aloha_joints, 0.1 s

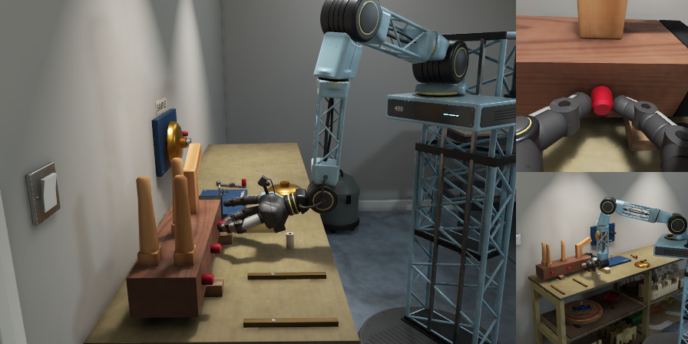R joints -13 71 -5 108 -134 68 -87, 810 -68 941, 78 -54 -31, -57 -82 0, 20, tips 0 -23 175, 30 100 174, 0 21 177, -30 95 176. Torso joints 720. Camera 1331 1042 1411, -47 -84 -25, -87 50 -2
[-0.235, 1.233, -0.089, 1.886, -2.345, 1.180, -1.524, 0.13, 0.000, -0.023, 0.175, 0.030, 0.100, 0.174, 0.000, 0.021, 0.177, -0.030, 0.095, 0.176, 0.720]

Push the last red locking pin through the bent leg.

[-0.243, 1.234, -0.087, 1.899, -2.339, 1.191, -1.517, 0.13, 0.000, -0.023, 0.175, 0.030, 0.100, 0.175, 0.000, 0.020, 0.176, -0.030, 0.095, 0.176, 0.720]
